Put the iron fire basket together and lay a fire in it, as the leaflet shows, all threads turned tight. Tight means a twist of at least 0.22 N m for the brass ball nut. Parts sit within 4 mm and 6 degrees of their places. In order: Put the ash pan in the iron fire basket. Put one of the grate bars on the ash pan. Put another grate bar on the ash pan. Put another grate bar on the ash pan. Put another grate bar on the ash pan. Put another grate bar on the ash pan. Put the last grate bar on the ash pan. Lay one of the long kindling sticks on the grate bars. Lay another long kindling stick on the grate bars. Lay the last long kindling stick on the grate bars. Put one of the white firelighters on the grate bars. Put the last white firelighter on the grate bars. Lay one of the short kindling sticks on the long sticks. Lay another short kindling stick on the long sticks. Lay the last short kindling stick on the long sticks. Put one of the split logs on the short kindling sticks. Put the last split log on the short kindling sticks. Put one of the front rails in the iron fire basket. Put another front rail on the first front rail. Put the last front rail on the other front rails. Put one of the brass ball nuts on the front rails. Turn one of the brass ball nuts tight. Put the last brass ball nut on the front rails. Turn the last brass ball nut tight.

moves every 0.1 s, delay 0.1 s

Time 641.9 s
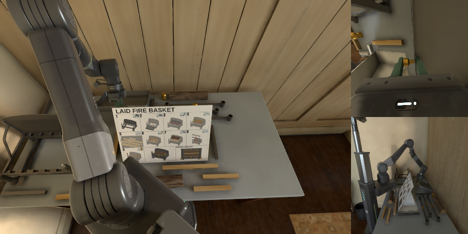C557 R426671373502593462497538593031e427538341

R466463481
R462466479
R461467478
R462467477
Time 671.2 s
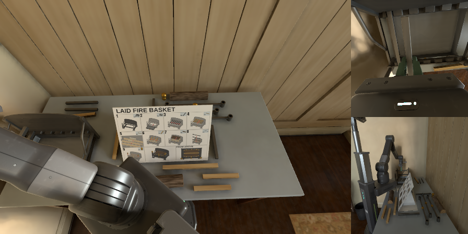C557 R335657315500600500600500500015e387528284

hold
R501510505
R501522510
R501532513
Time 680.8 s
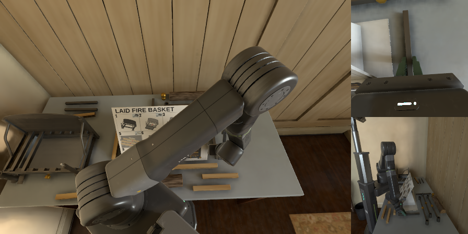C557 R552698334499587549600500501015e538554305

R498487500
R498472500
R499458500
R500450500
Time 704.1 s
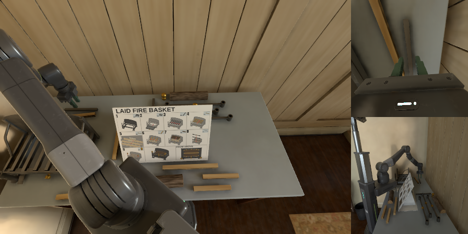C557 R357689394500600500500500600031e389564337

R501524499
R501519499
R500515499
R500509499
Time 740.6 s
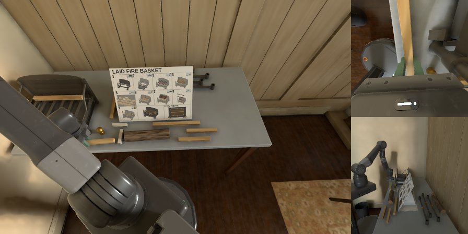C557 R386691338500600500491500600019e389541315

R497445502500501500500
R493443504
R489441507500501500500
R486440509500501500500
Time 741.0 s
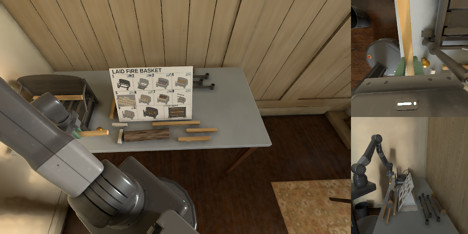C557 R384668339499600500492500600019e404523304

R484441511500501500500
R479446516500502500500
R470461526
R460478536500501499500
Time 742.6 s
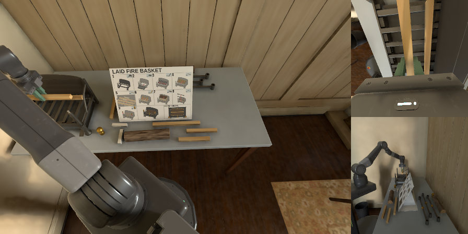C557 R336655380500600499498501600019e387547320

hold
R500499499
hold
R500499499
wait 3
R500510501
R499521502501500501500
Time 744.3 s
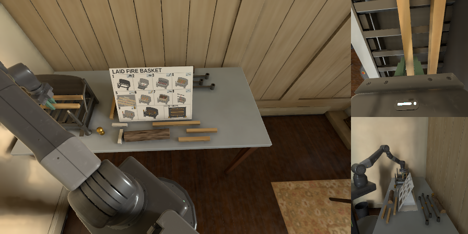C557 R335677382498600501498499600019e381559325

hold
R500500500500500501512
hold
hold
hold
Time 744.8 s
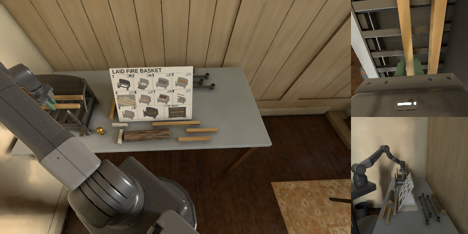C557 R335677382498600501498499600029e381560325

R501499499
hold
hold
hold
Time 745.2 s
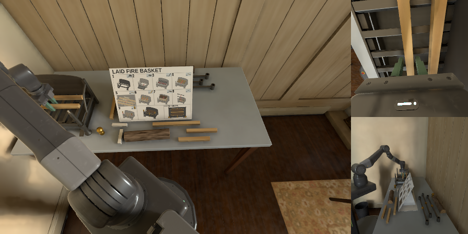C557 R335677382497600501498499600031e381559325

R500486499
R504473499
R520467498
R539470496
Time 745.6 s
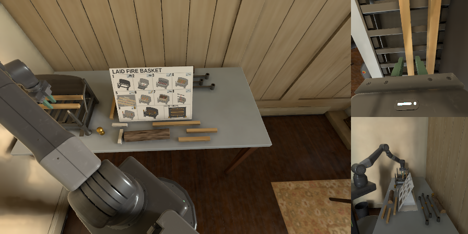C557 R339668382497600501498499600031e385552323

R554476495
R562483494
R565486494
R565486494499500499497
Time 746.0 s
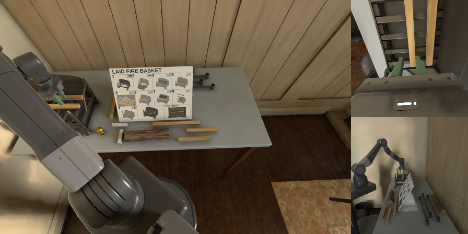C557 R363660380497600501498499600031e399537322

R564487494499500499497
R564487494500499499500
R565487493
R565489493500500499500
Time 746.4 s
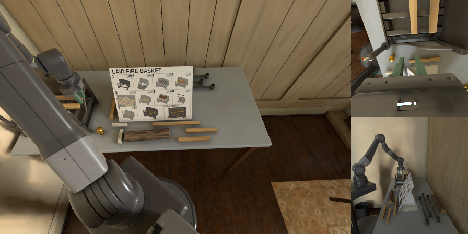C557 R391654377497600501497499600028e415526320

R565492494
R565495494
R565499493500500499500
R565503493
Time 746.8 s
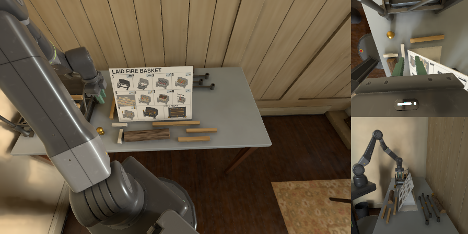C557 R419652375498600501497499600028e429520319

R565506494
R565509494500499499500
R564513494
R563515494
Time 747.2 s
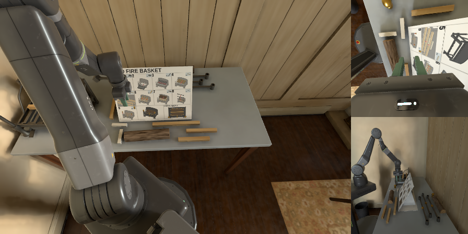C557 R446656373498600501496499600028e442519323

R563517494
R563517494500500499500
R563517494
R563517494
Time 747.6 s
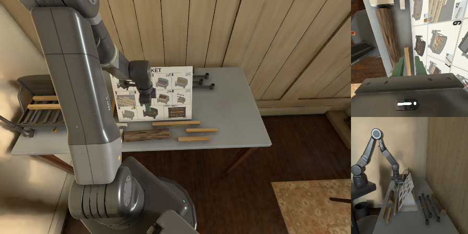C557 R474664370498600500496499600028e457523330

R561516494500500498500
R557515495
R544512496
R530508498
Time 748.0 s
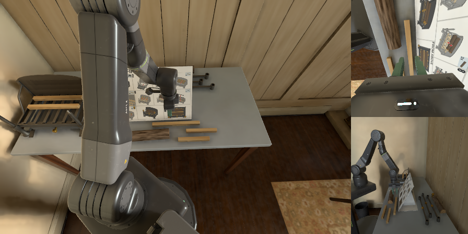C557 R497670368500600500496500600028e472529335

R514504499
hold
hold
hold
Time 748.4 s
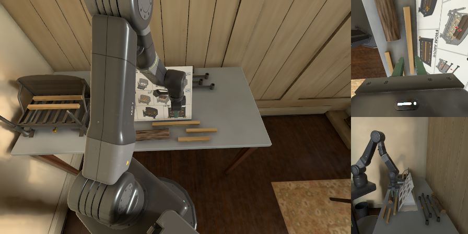C557 R501671368500600500496500600028e475530335

R500499499
hold
R500506500
R500519501
R500532501
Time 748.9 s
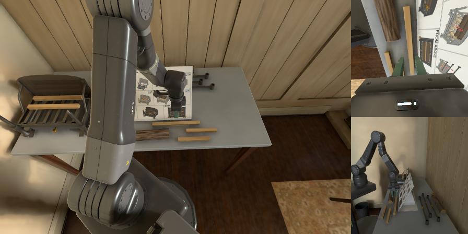C557 R501675368500600500496500600028e476532338

R500540502
R500541501500500500500
R500535500
R500527500
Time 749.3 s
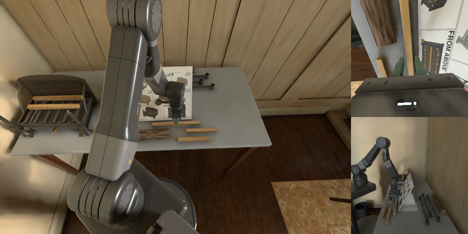C557 R501692369500600500496500600028e479545349

R500522499
R499515499
R499507499
hold
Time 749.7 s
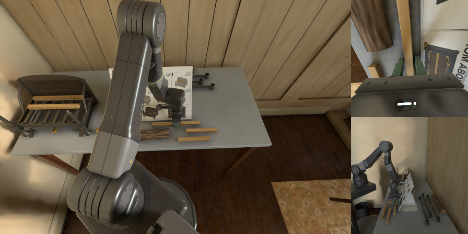C557 R501699369500600500496500600028e480551353

R500499499
R500499500500499500484
hold
hold
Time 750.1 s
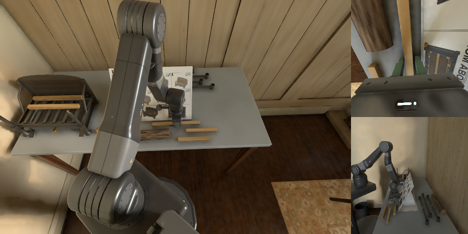C557 R501699369500600500495500600019e480551353

hold
hold
R500499499500501500492
hold
R500499499500500500500
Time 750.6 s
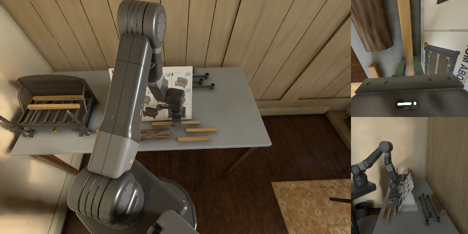C557 R501699369500600500496500600019e480551353

hold
hold
R499486499
R496473499
R483464499
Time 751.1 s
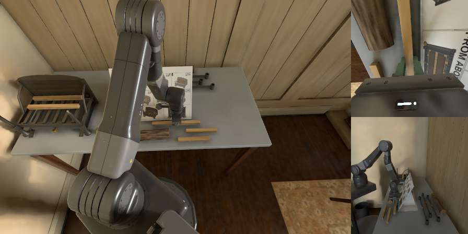C557 R501693369500600500496500600019e478546350

R467463499
R453466499
R445471498
R442474498
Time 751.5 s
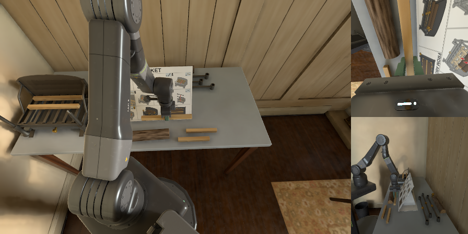C557 R483679368501600500496500600019e463534342

R442474498
R442474498
R442474498500501501500
R441474498
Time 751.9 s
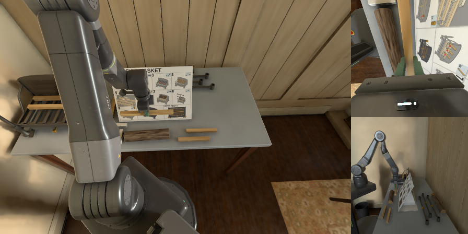C557 R458668368500600500496500600019e446525332

R441474498
R442474498
R442473498
R442473499
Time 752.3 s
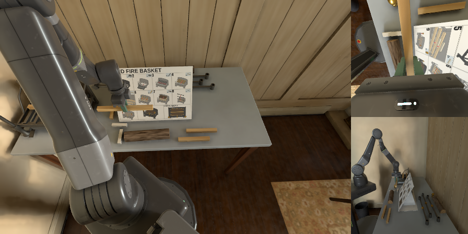C557 R433657367500600500496500600019e434519320

R441473499
R441474498
R442474498500501500500
R441476498
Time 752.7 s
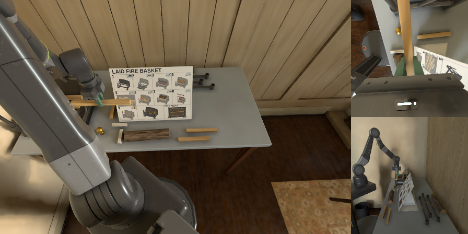C557 R408645367500600500497500600019e426516310

R440479498
R439486499
R438492499
R438500498
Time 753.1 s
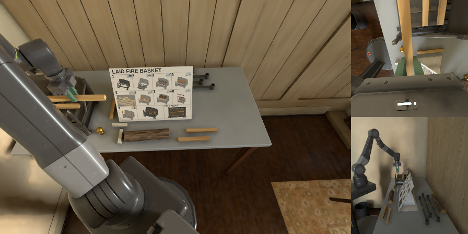C557 R381639366501600500497500600019e415518307

R438507497
R439514498
R442520498
R445525498500501501500
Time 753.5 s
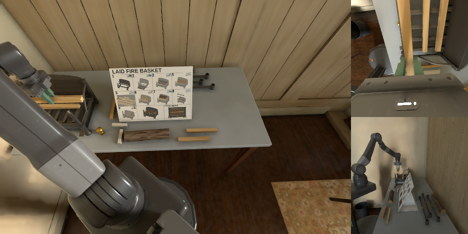C557 R355645366501600500497500600019e400528309

R449526498
R461521499
R475514499
R488506499
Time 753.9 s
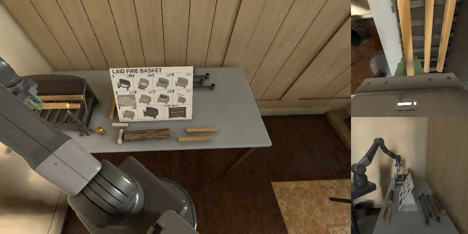C557 R338654365501600499498501600019e388539311

hold
hold
hold
hold
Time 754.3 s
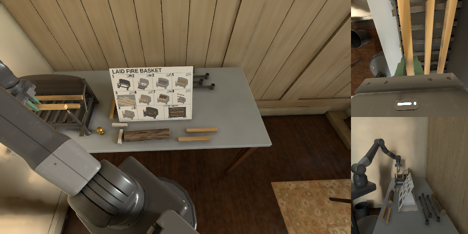C557 R337655365500600499498501600019e387540311

R501500500
hold
R502500501
hold
hold
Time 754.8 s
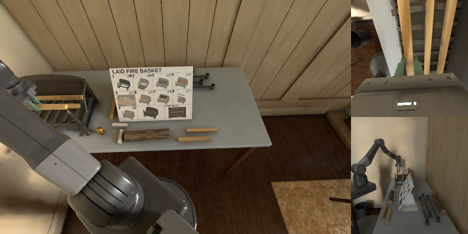C557 R337655365500600499498501600019e387540312

hold
R500509500
R500521502501500500500
R500531503502499501500
R500534503
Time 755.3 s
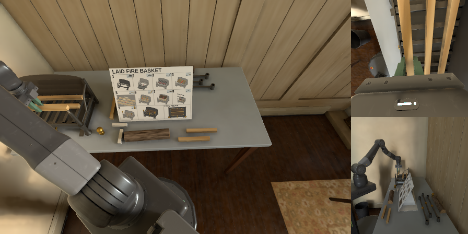C557 R337661366500600500498500600019e385544314

R500531502501500501500
R500526502
R501519500
R501512500
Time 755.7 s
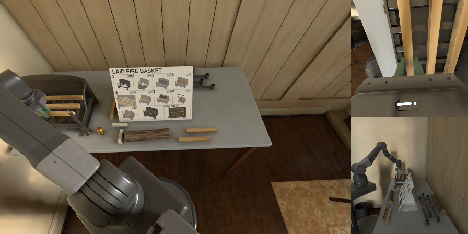C557 R336674367499600501498499600019e381551317

R501505499
hold
hold
R500501499500500500512
hold
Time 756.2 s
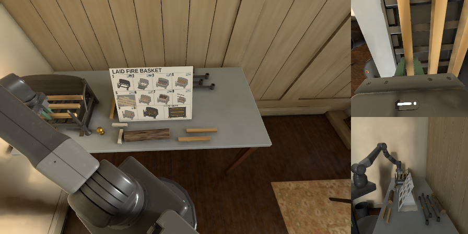C557 R336676367499600501498498600019e380552317

hold
hold
R501499500
hold
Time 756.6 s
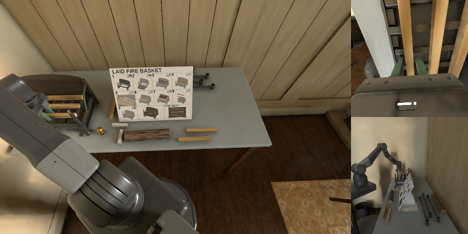C557 R336677367499600501498499600031e380552317

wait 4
R500498499
hold
hold
hold
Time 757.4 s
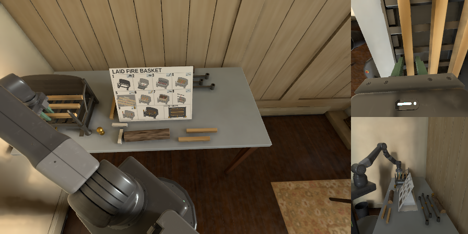C557 R336676367499600501498499600031e380552317

R501486499
R503473501500501500500
R515463508500508500500
R529461516500516500500
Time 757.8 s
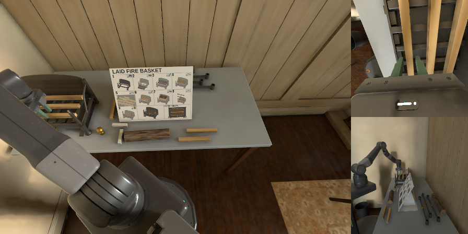C557 R339667368499600502503498600031e385546316

R541463523500523500500
R549469526500528500500
R556480522500532500500
R561490514500534500540
